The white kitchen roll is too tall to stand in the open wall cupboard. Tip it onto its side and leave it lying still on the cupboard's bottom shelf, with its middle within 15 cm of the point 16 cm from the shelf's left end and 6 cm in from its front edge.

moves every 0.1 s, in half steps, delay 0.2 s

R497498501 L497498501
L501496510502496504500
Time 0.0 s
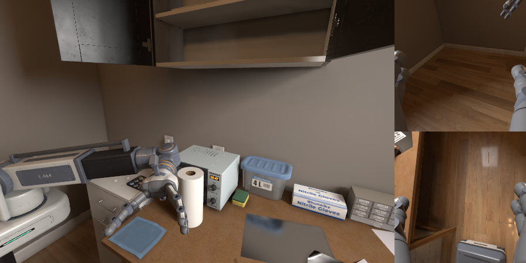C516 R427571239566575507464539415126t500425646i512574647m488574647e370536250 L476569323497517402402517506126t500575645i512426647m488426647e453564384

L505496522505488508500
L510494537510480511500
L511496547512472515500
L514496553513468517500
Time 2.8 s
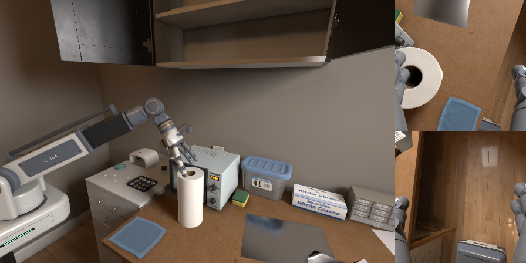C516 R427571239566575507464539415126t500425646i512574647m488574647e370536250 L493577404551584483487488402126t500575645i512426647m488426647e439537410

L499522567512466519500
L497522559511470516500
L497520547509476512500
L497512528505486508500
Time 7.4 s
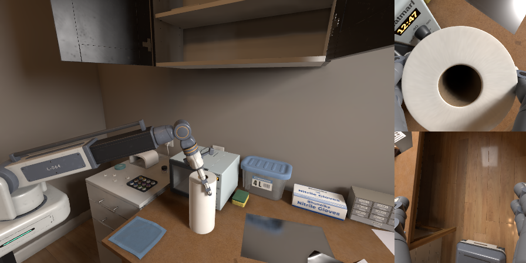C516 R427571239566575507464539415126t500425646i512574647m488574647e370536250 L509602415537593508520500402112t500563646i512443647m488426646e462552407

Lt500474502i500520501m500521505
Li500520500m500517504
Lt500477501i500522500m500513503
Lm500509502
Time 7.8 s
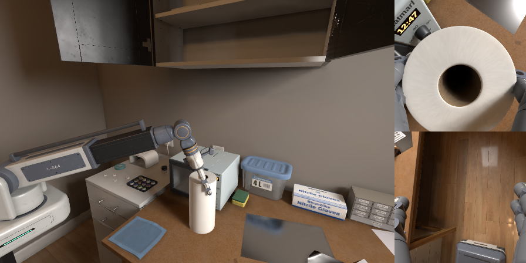C516 R427571239566575507464539415126t500425646i512574647m488574647e370536250 L509602415537593507520500402101t500559647i512445647m488436649e462552407

Lm500507501
hold
Lt500477499i500523499m500508500
hold
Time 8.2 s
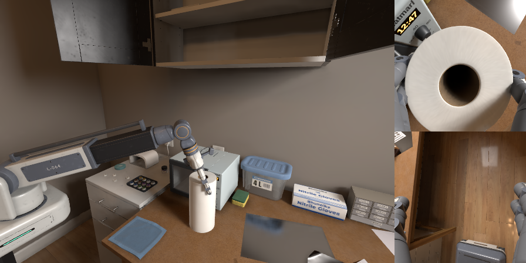C516 R427571239566575507464539415126t500425646i512574647m488574647e370536250 L509602415537593507520500402094t500555647i512448647m488441650e462552407

Lt500478498i500525498m500508500
hold
hold
hold
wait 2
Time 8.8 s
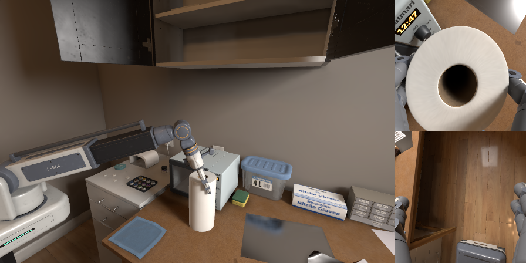C516 R427571239566575507464539415126t500425646i512574647m488574647e370536250 L509602415537593507520500402087t500550646i512450647m488444649e462552408

Lt500478498i500527498m500510500
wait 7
L496494502
hold
L497496501
hold
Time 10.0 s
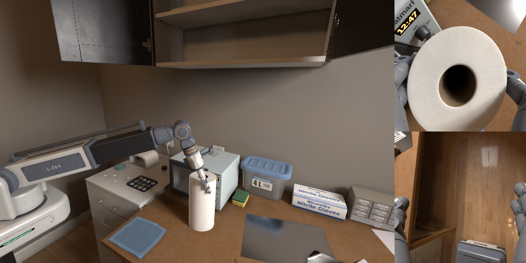C516 R427571239566575507464539415126t500425646i512574647m488574647e370536250 L509602415537592507520500402084t500549646i512451647m488445649e462552408

L498494499
L497484501
L497470501
L499450502
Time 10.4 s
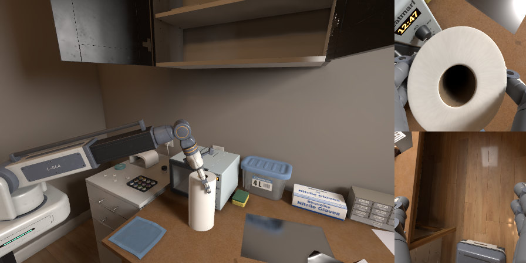C516 R427571239566575507464539415126t500425646i512574647m488574647e370536250 L509602415537593507520500402084t500549646i512451647m488445649e462552408

L500430500
L498414499
L496406500501500498500
L483408497503498488500
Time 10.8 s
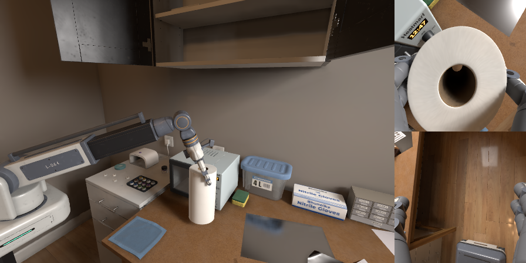C516 R427571239566575507464539415126t500425646i512574647m488574647e370536250 L509591416537592507520500402084t500549646i512451647m488445649e462545408

L470412491507498476500
L461412488510496469500
L458406488510496464500
L457404490511496462500
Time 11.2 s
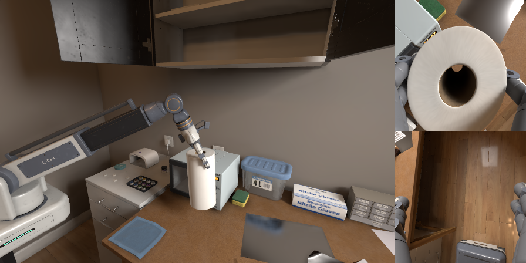C516 R427571239566575507464539415126t500425646i512574647m488574647e370536250 L505573414547588511521501402084t500549646i512451647m488445649e456532406

L456406492511496462500
L459408494513496463500i500526497m500508499
L461408495513496463500
L463408496513496463500
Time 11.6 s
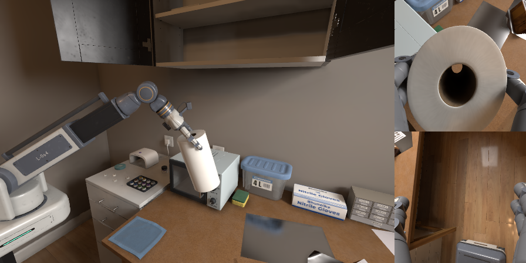C516 R427571239566575507464539415126t500425646i512574647m488574647e370536250 L497554413567572519525502403084t500549646i512451647m488446649e437525400

L463408499513496463500
L465410500513496463500
L467410501513496463500
L467410503513494463500
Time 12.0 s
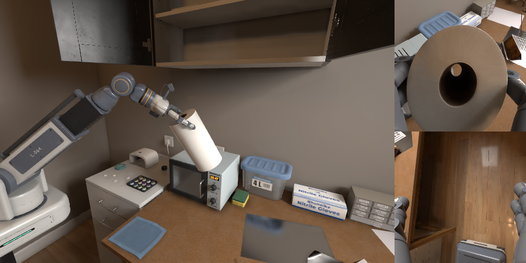C516 R427571239566575507464539415126t500425646i512574647m488574647e370536250 L490536412582551527528505404083t500549646i512452647m488446647e422521395

L469410504513492463500
L469410504515492464500
L470410507515492464500
L471408513515492464500
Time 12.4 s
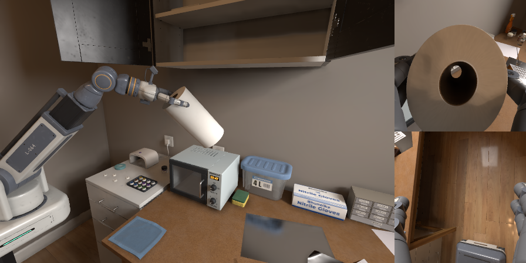C516 R427571239566575507464539415126t500425646i512574647m488574647e370536250 L484518413590527534534506406083t500549646i512452647m488446647e412519392

L473406514515492464500
L474406515516492463500
L476406516518490464500
L477406521516488466500
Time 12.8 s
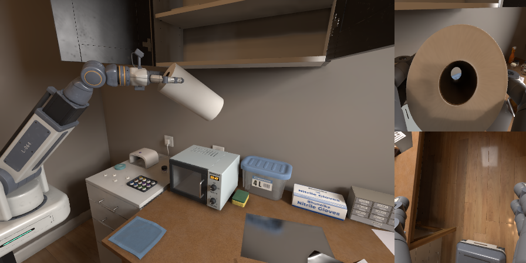C516 R427571239566575507464539415126t500425646i512574647m488574647e370536250 L478499415591501540540506409083t500549646i512452647m488446647e406517391

L480406525515488467500
L483420527513490471500
L489438526511492478500
L492464516506494487500
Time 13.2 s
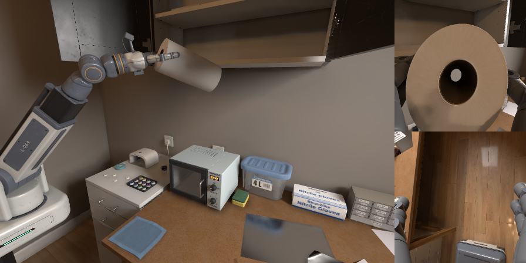C516 R427571239566575507464539415126t500425646i512574647m488574647e370536250 L474480419586476546548506413083t500549646i512452647m488446647e405514391

L496484507
hold
L499498502501500498500
hold
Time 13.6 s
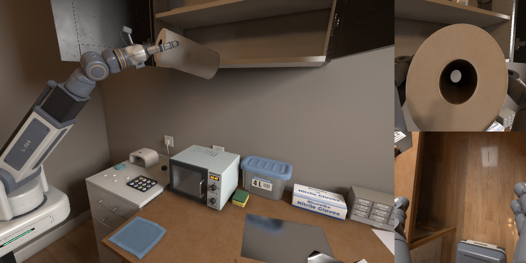C516 R427571239566575507464539415126t500425646i512574647m488574647e370536250 L473473422582468548552505415083t500549646i512452647m488446647e406512393

L497498501
L497486505503498495500
L497464517506494490500
L497440536510490483500
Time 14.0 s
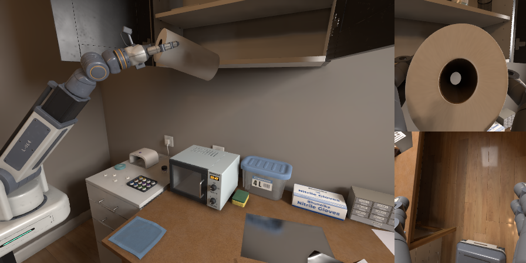C516 R427571239566575507464539415126t500425646i512574647m488574647e370536250 L473474422582467548552505415083t500549646i512452647m488446647e406512393

L497420550514486478500
L501418567515484479500
L506426581513482482500
L511444593508482486500
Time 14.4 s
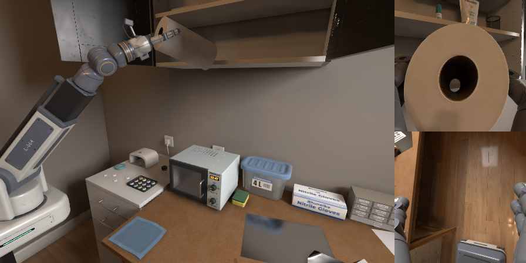C516 R427571239566575507464539415126t500425646i512574647m488574647e370536250 L473461430574455551559505419083t500549646i512452647m488446647e410508396

L515462601505482489500
L520478606502482492500
L523490608500482496500
L524498606498482499500
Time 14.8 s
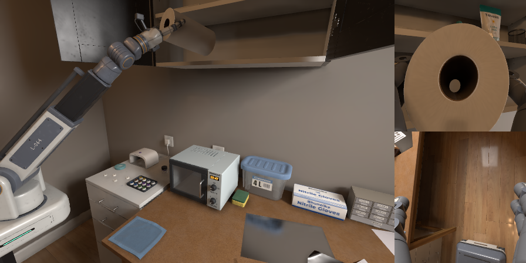C516 R427571239566575507464539415126t500425646i512574647m488574647e370536250 L476451449563446556569504427083t500549646i512452647m488446647e419502408

L525506605496482500500
L525512605496482500500
L525516605496482500500
L525518600494482501500
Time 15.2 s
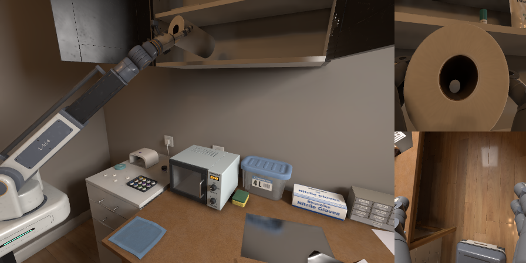C516 R427571239566575507464539415126t500425646i512574647m488574647e370536250 L480451468556447563576503435083t500549646i512452647m488446647e429501423

L523518592494484501500
L518516574496488502500
L512512557497490501500
L509516539
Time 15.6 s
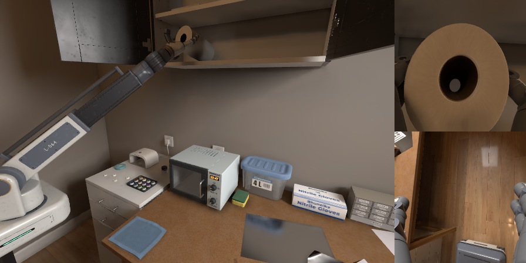C516 R427571239566575507464539415126t500425646i512574647m488574647e370536250 L486456490548450572584501445083t500549646i512452647m488446647e438502436

L507524523
L503528514
L501528506
L501522503499500502500
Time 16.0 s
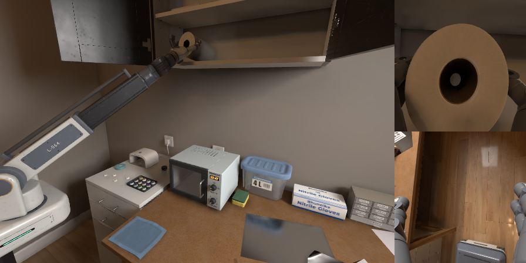C516 R427571239566575507464539415126t500425646i512574647m488574647e370536250 L489460497545451574586501448083t500549646i512452647m488446647e443504443

L497516501
L497510501
hold
hold
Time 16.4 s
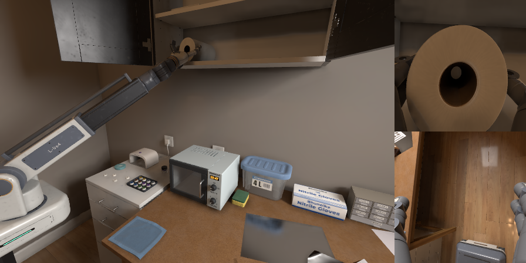C516 R427571239566575507464539415126t500425646i512574647m488574647e370536250 L489465498546451574586502448083t500549646i512452647m488446647e443509443

Lt500484499i500519499m500505500
Lt500495500i500506500m500502500
Lt500501500i500499500m500499500
Lt500502500i500498500m500498500
Lt500502500i500497500m500497500
Lt500503500i500497500m500496500
Lt500513500i500486500m500488500
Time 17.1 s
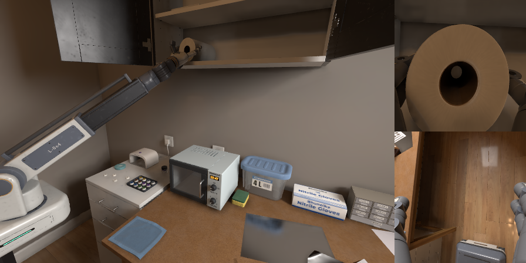C516 R427571239566575507464539415126t500425646i512574647m488574647e370536250 L489465498546451574586502448089t500553646i512449647m488444647e443509444

Lt500525498i500475499m500488501
Lt500520499i500482500m500490500
Lt500510499i500490499m500493499
Lt500502500
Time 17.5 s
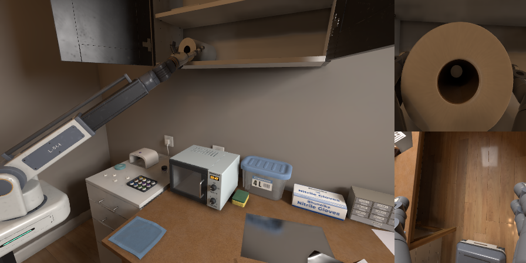C516 R427571239566575507464539415126t500425646i512574647m488574647e370536250 L489465498546451574586501448123t500571646i512430647m488432648e443509443

Lt500499500
L497498498
L489502487m500499500
L480510471
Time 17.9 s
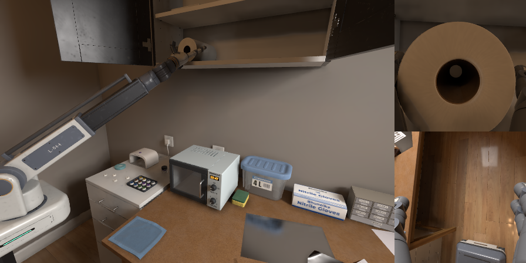C516 R427571239566575507464539415126t500425646i512574647m488574647e370536250 L489465498546451574586501448126t500575645i512426646m488427647e443509443

L468518450
L457526432
L447532418
L445536414
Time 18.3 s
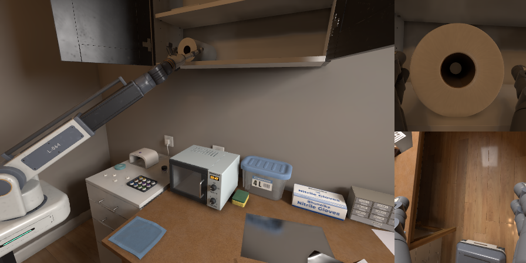C516 R427571239566575506464539415126t500425646i512574647m488574647e370536250 L485468491546452574586501448126t500575645i512426646m488426647e439512439

L445534417
L452530426
L470518453
hold
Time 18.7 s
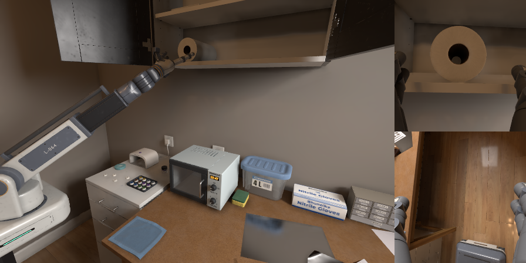C516 R427571239566575507464539415126t500425646i512574647m488574647e370536250 L474476474546451574585501448126t500575645i512426646m488426647e428519424

hold
L499498502
hold
hold
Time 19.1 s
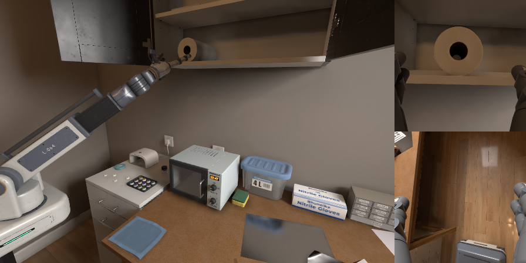C516 R427571239566575507464539415126t500425646i512574647m488574647e370536250 L472478470546451574586501448126t500575645i512426646m488426647e425522419

hold
L498498499
hold
hold
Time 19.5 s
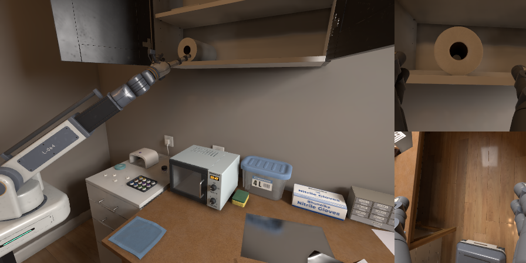C516 R427571239566575507464539415126t500425646i512574647m488574647e370536250 L472478470546451574586501448126t500575645i512426646m488426647e425522419

hold
hold
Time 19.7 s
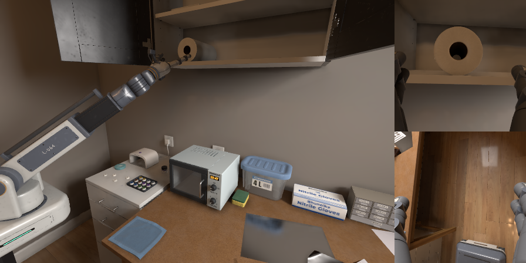C516 R427571239566575507464539415126t500425646i512574647m488574647e370536250 L472478470546451574586501448126t500575645i512426646m488426647e425522419

hold
L497498501
done
